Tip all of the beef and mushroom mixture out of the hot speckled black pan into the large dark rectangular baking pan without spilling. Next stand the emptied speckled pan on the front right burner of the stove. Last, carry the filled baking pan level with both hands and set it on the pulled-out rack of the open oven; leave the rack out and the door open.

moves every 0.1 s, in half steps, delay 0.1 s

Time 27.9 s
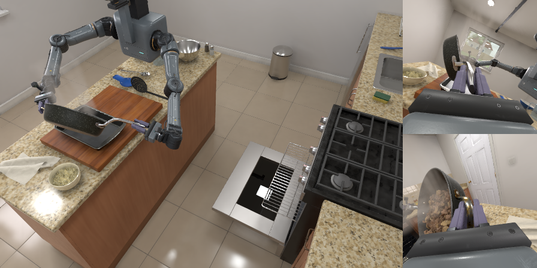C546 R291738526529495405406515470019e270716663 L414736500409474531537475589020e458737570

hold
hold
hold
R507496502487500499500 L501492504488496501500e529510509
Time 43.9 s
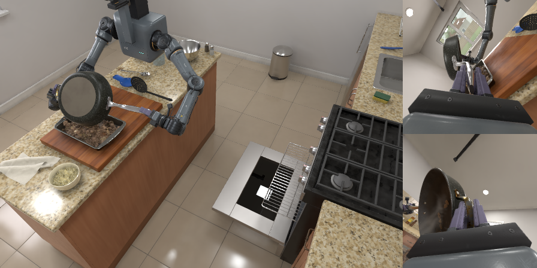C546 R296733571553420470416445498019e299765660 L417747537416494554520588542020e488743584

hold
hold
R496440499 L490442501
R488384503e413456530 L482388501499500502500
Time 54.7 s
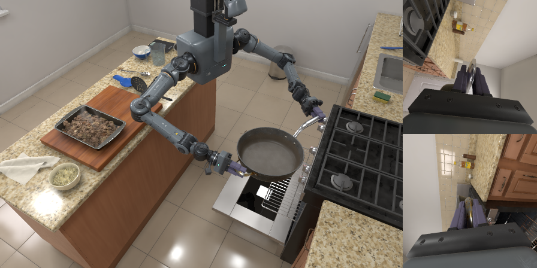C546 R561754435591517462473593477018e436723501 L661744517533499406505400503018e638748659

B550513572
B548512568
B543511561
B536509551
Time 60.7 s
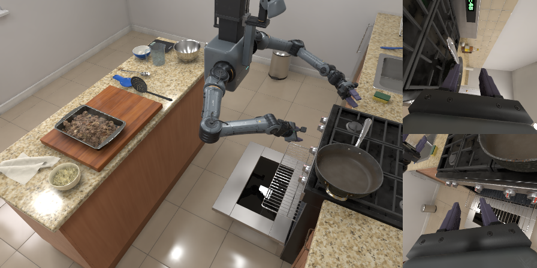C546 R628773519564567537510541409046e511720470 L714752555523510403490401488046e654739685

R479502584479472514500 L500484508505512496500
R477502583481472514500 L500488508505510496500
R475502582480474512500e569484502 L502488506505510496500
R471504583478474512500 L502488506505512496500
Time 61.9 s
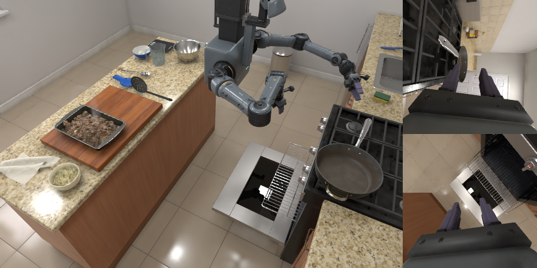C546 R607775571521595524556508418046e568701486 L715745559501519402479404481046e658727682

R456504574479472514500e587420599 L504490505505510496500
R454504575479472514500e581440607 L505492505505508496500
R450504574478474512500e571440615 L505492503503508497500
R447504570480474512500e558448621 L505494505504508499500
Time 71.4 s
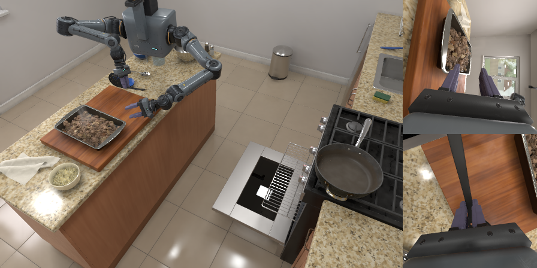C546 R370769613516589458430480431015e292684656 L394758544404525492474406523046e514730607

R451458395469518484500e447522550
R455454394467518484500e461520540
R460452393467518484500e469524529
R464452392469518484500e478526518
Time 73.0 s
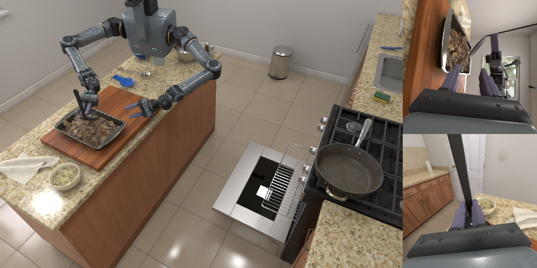C546 R343743516497510401401489502015e298714645 L394758544404525492474406523046e514730607

R508494400474514486500
R511496418478512489500
R510496429481510491500
R511498456488504493500
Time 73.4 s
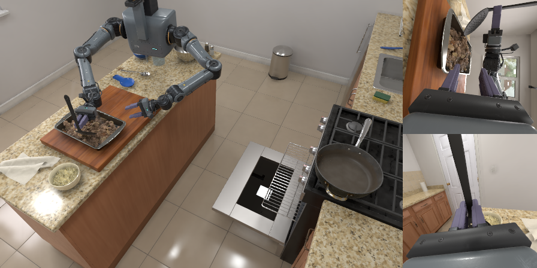C546 R343742496487492401401499513015e321724634 L394758544404525492474406523046e514730607

hold
hold
R504500501498500501500
R506500498
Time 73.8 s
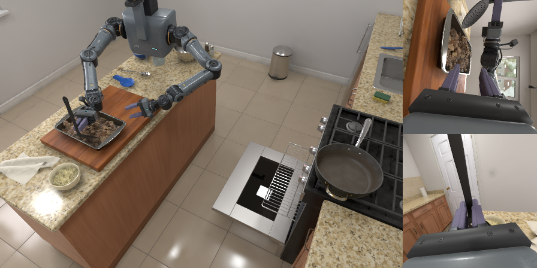C546 R344742495487491401401500513015e325726633 L394758544404525492474406523046e514730607

hold
R502502501
R500518506
R500536515502498499500
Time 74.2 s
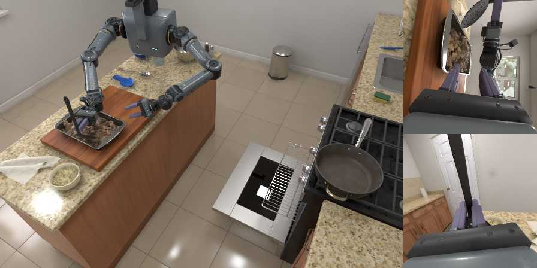C546 R344744496487491401401500513015e325727633 L394758544404525492474406523046e514730607

R501538527
R501528535
R505518540
R506510546
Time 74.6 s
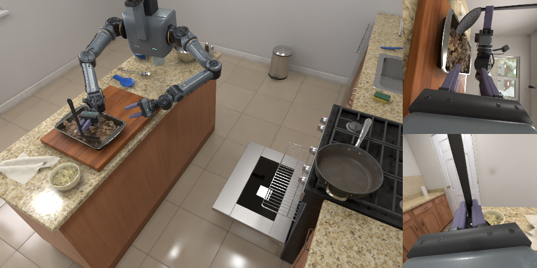C546 R345751504488492401401500513015e318728635 L394758544404525492474406523046e514730607

R507504548e461484515
R507502550e464482512
R508502552
R508504554
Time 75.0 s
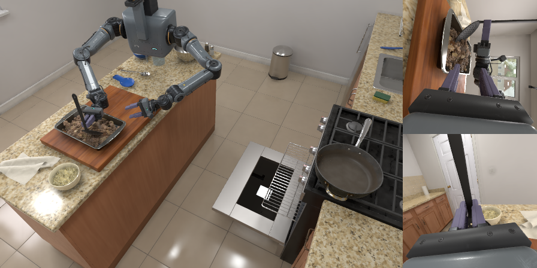C546 R346751514487492401401500513015e309725639 L394758544404525492474406523046e514730607

R509500556
R509498556
R507498550
R507498542
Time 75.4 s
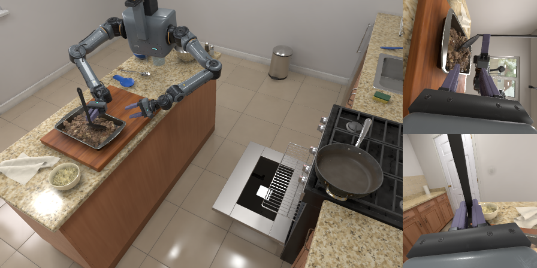C546 R348751527488492401401500512015e303722642 L394758544404525492474406523046e514730607

R503488528
R500474515
R493456496
R485446477
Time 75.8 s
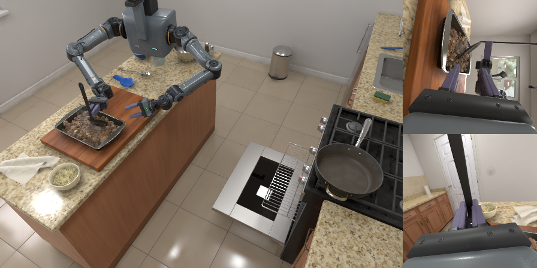C546 R348746530487492401401500513015e300719644 L394758545404525492474406523046e514730607

R470454450
R454472430
R447492421
R449506421
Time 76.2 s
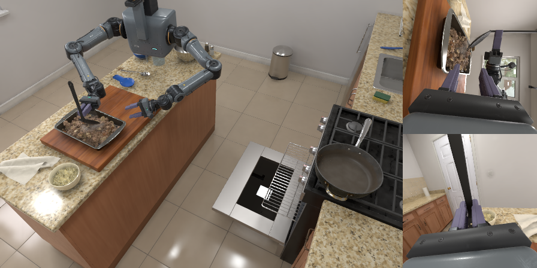C546 R339739516487492401401500513015e301719643 L394758544404525492474406523046e514730607

R456516431
R465520447
R479514470
hold
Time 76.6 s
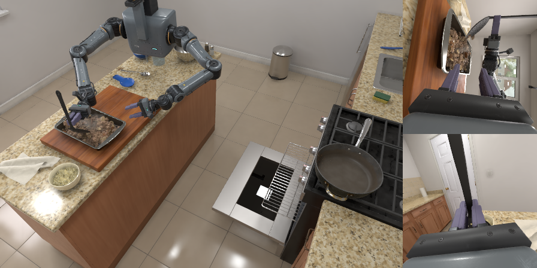C546 R331742504488492401401500513015e308723639 L394758544404525492474406523046e514730607

hold
hold
hold
hold
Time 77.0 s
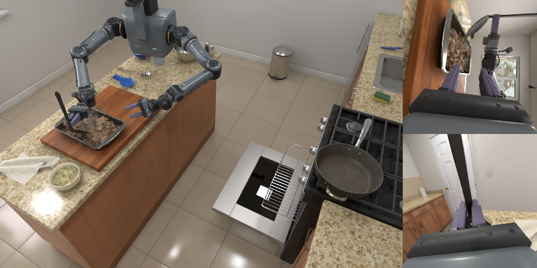C546 R331742504488492401401500513015e308723639 L394758544404525492474406523046e514730607

R501500498
hold
hold
R500500500
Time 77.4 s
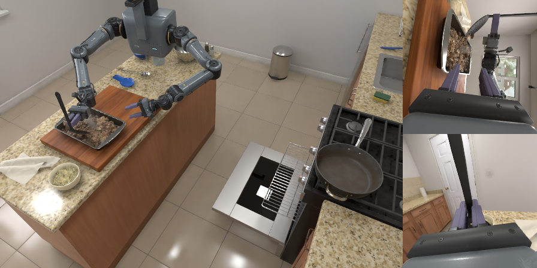C546 R332742504488492401401500512015e308723639 L394758544404525492474406523046e514730607

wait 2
R504518505496496499500e502506501
R506534515492492500500
R510534528492490502500
R508524537494490502500
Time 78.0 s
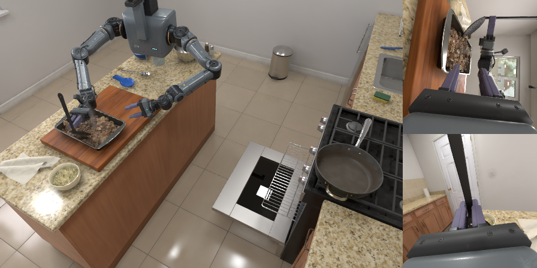C546 R333748507492488401400500508015e308726640 L394758544404525492474406523046e514730607

R506516544498490501500
R503512551500492500500
R502508553
R501506556
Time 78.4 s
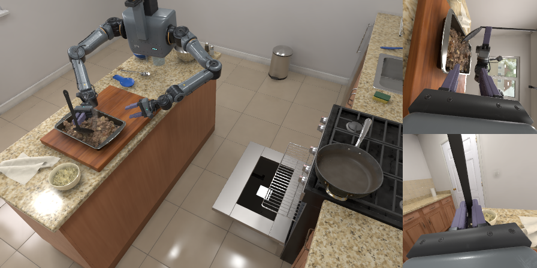C546 R334750518498486401400500502015e300725645 L394758544404525492474406523046e514730607

R501504556
R501502556e468484521
R502500560500500500500e471484522
R500498562
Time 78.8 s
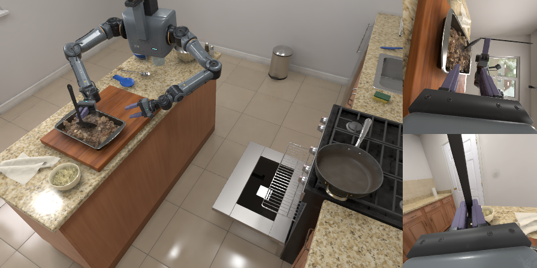C546 R334750530498486401400500502015e293723650 L394758544404525492474406523046e514730607

R500498560498500501500
R500494554494500500500
R502482545490498501500
R501466533488496501500e482512519
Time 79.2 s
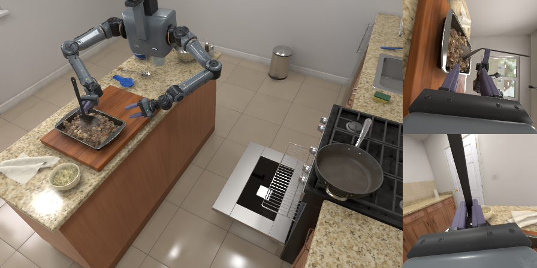C546 R335748542498481402400500502015e288723655 L394758544404525492474406523046e514730607

R500448506487490499500
R499442480492484500500
R494454441498480501500
R488482412506478500500
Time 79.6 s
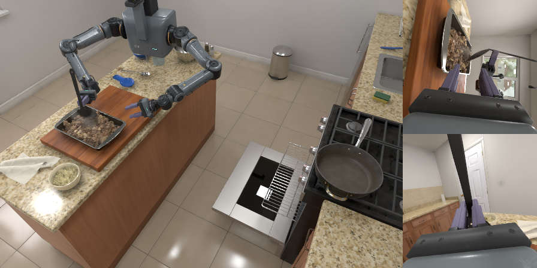C546 R334737535511476404401500489015e286720657 L394758544404525492474406523046e514730607

R489504399511476501500
R490518403513478503500e541496460
R489538422513482503500e544506463
R490550449511486503500
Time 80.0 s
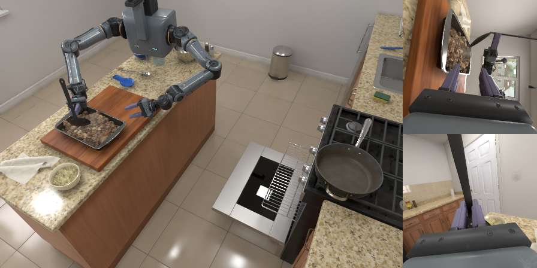C546 R332741518525483405403500475015e294720649 L394758544404525492474406523046e514730607

R492552486507490502500
R492540517502494499500
R487526537
R484514548
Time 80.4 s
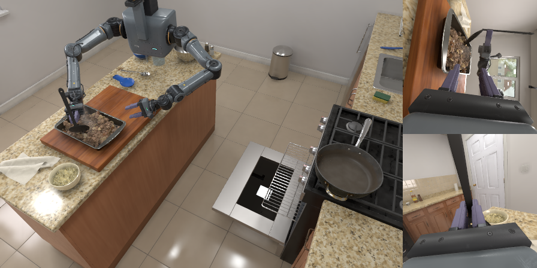C546 R329750521530486405405501470015e293724650 L394758544404525492474406523046e514730607

R483506552
R483504552
R484504554
R482504557
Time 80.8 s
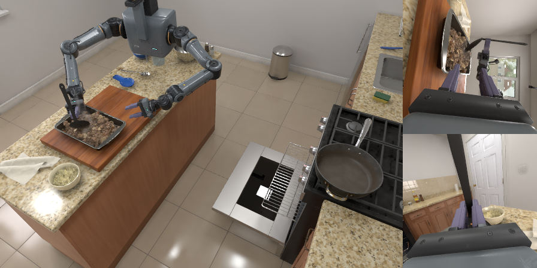C546 R326750531529485406405500470015e285722658 L394758544404525492474406523046e514730607

R479504562500498500500e465482541
R479502566498498501500e466486542
R479500568496500499500
R479498568493500496500e469512552
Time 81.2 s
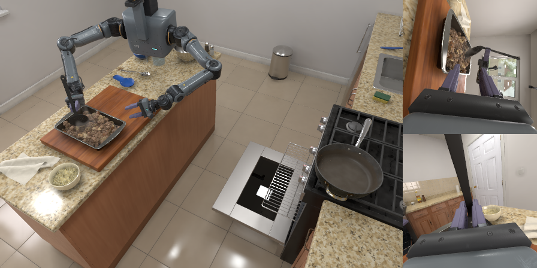C546 R322749544530481406405500470016e278720667 L394758544404525492474406523046e514730607

R479488566486500494500e473526553
R478474562479498493500
R483458552475494492500
R491444536473488491500
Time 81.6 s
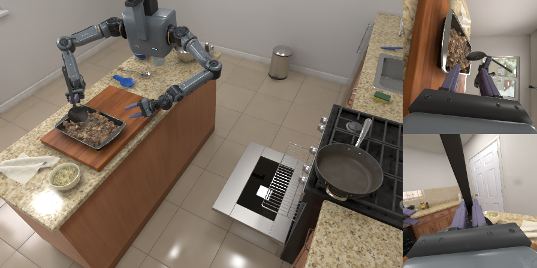C546 R317743557530466411405500468015e274725676 L394758544404525492474406523046e514730607

R501444502477482492500
R509452473483480492500
R509472473493488496500
R504492491498496499500
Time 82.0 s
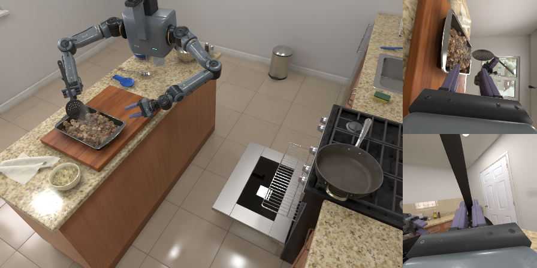C546 R318733555538454420410500457015e276727672 L394758544404525492474406523046e514730607

hold
R500502500
hold
hold
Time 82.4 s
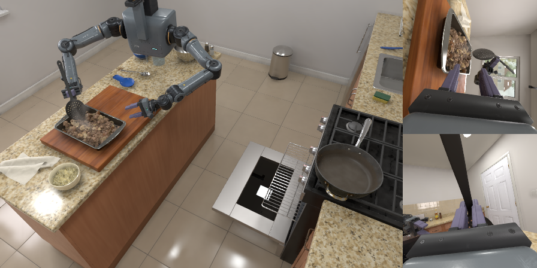C546 R318734555538453420410501457015e276728672 L394758544404525492474406523046e514730607

hold
L494534493
L488568487
L482584486
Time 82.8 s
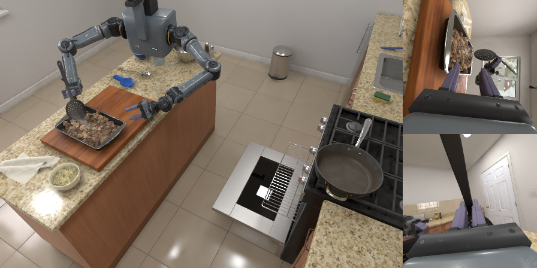C546 R318734555538453420410501457015e276728672 L393765543404525492474406523046e512733606

L484582486
L489566491
L492542494
L495522497
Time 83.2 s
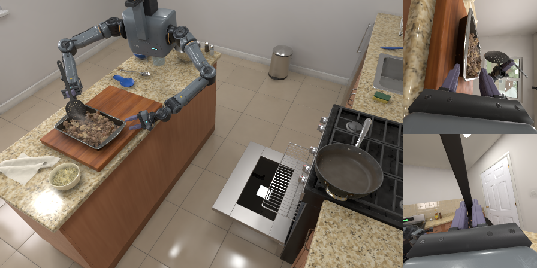C546 R318734555538453420410501457015e276728672 L390780541404525492474406523046e506739604

hold
hold
hold
R505506486505486505500
R509514473513474509500
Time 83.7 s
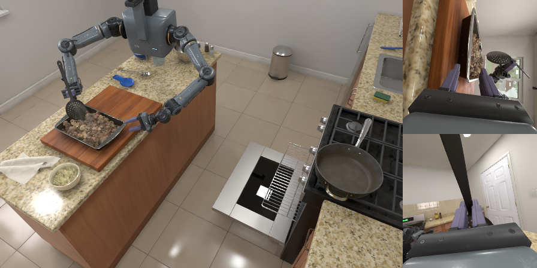C546 R319734555539454421411500455015e277727671 L390780541404525492474406523046e505740604

R510518468515468510500 L499498498
R511522472515468510500
R507526479516472512500
R503524487514474513500
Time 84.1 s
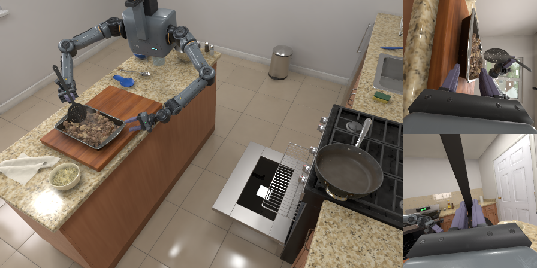C546 R321738549561466428424500436015e280727665 L390780540404525492474406523046e505740604

R489516499509474510500
R476510511506476509500
R466506520505484505500
R459502526503492503500e497504505
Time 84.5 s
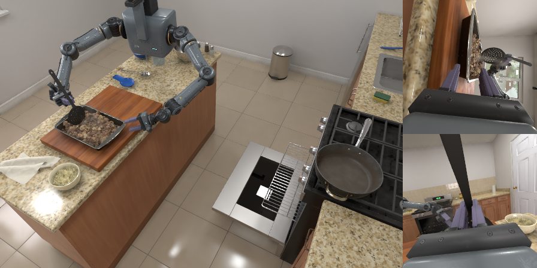C546 R316742550576476439437500422015e283730663 L390780540404525492474406523046e505740604

R458502528501496502500
R461500525
R466500522500498500500
R474494518
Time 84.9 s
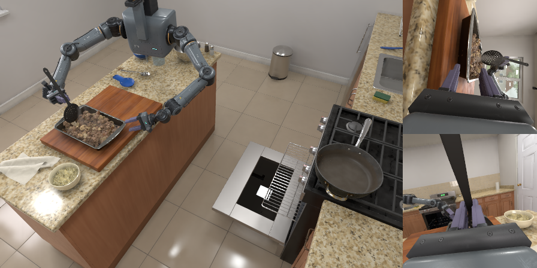C546 R309742555577477440439500421015e281731665 L390780540404525492474406523046e505740604

R494474510
R523454502
R559458494500498500500
R589474490500496500500
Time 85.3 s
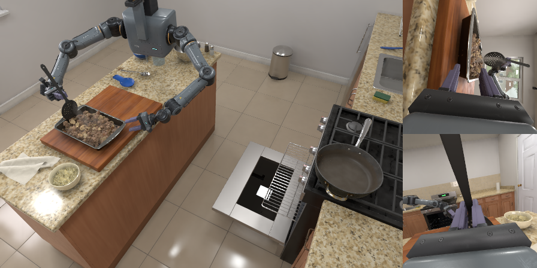C546 R310735556577477441439500421015e278723667 L390780540404525492474406523046e505740604

R602490487500496500500
R599504483500496500500
R582522482500494500500
R558534486
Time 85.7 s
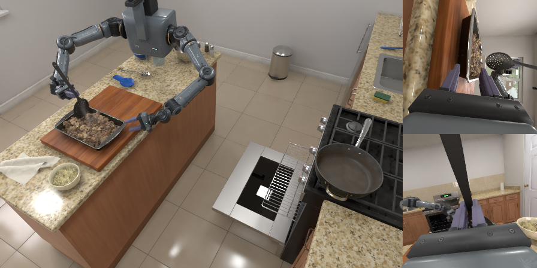C546 R333735553580477444443500418015e281720662 L390780540404525492474406523046e505740604

R524536496500498500500
R493528506
R473516516
R460506521e486496516
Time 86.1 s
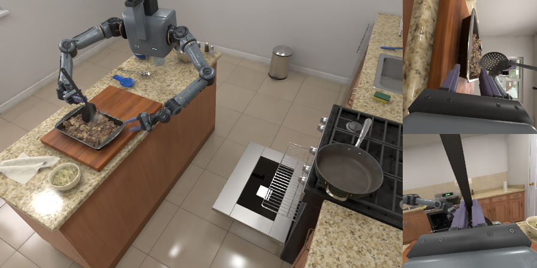C546 R335741553580477445443500418015e282724662 L390780540404525492474406523046e505740604

R455502525
R455500527
R455502527
R456502529
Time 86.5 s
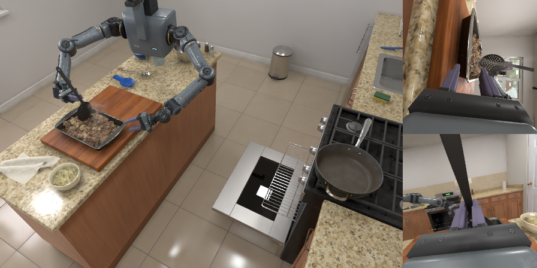C546 R325742558580477445443500418015e279724666 L390780540404525492474406523046e505740604

R455502527
R457500526
R461498523
R468494519
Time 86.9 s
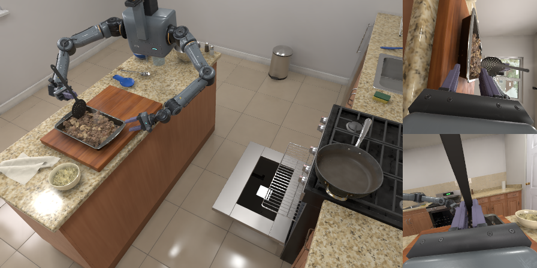C546 R316742564580477445443500418015e276725672 L390780540404525492474406523046e505740604

R488474509500496500500
R515456500500492500500
R554456492500488500500
R587468485500486500500
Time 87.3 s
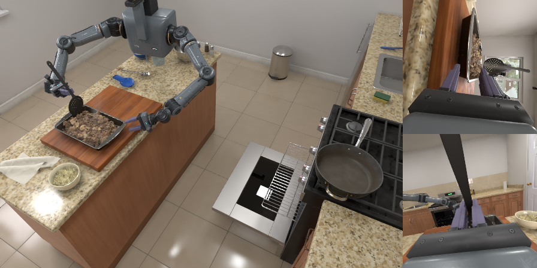C546 R316735566583478448447500415015e275721672 L390780540404525492474406523046e505740604

R602484478500486500500e521478455
R606496477500486500500e531488448
R605504475500486500500
R601510475500484500500
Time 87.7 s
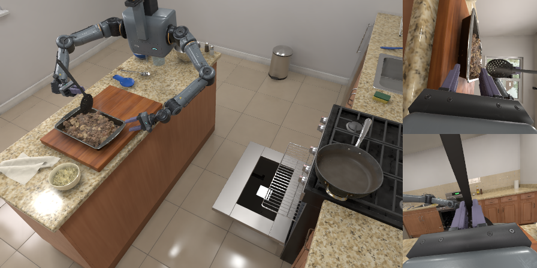C546 R338733561588478458457500410015e282719661 L390780540404525492474406523046e505739604

R585520477500484500500
R566528482500486500500
R537520490
hold
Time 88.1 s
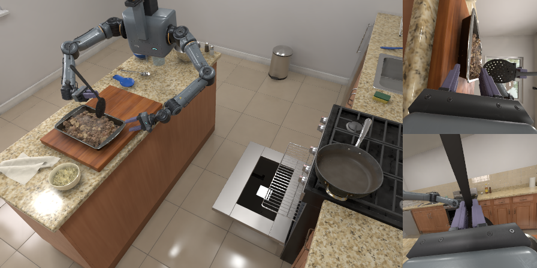C546 R355737557592478468467500406015e291725653 L390780540404525492474406523046e505739604

hold
hold
hold
hold
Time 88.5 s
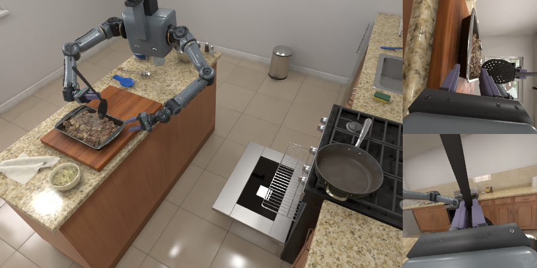C546 R356737557592478467467500406015e290725653 L390780540404525492474406523046e505739604

hold
R501510504500488500500
R502520508500476500500
R494522514500476500500
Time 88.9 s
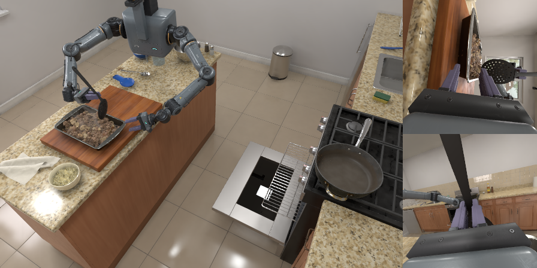C546 R356739557594478473473500404015e295731650 L390780541404525492474406523046e505739604

R479516520500482500500
R465508522500490500500
R460502521
R458500520
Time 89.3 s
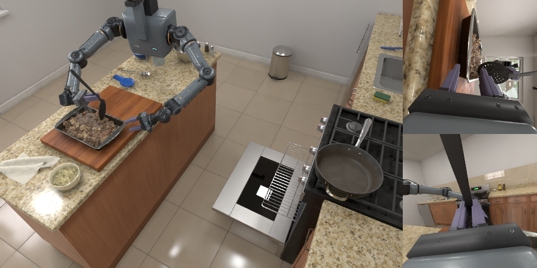C546 R350742561596478484483500401015e296738652 L390780541404525492474406523046e505739604

R456500520
R454500521500502500500
R453500519501504502500
R451502518501506502500
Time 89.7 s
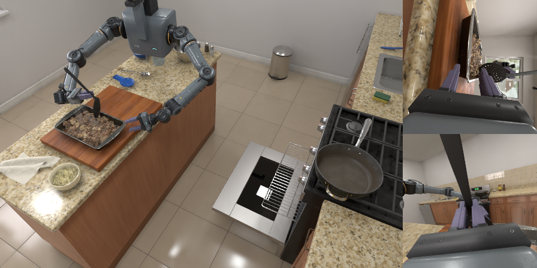C546 R341741566596477483482500402015e291738657 L390780540404525492474406523046e505739604

R448502516501508502500
R450502516500510500500
R452500515500512500500
R452500515500516500500
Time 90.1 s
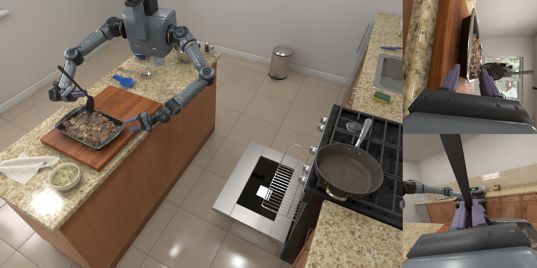C546 R330742569594477476476500403015e285737663 L390780540404525492474406523046e505739604

R452500515500518500500
R455500516501518502500
R461496515501518502500e471462531
R478474504500520500500
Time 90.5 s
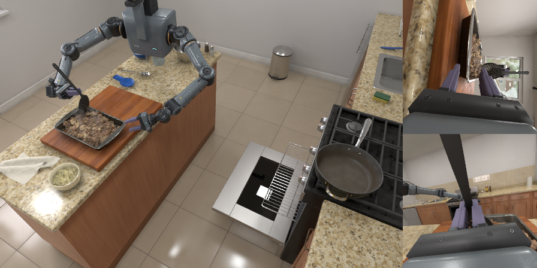C546 R320742573590478464463500407015e277730671 L390780541404525492474406523046e505740604

R500454485500526500500
R512450459500532500500
R519454439500534500500e489450511
R527462424500536500500
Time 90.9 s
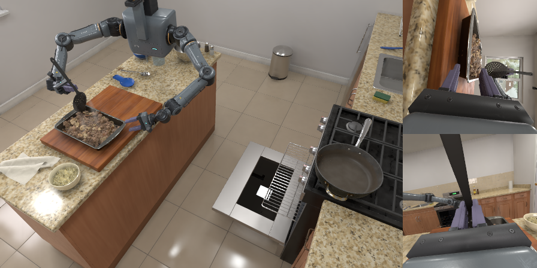C546 R320733567581477446444500417015e273716675 L390780541404525492474406523046e505739604

R529470424501534502500
R518484452502522501500
R506494484
hold
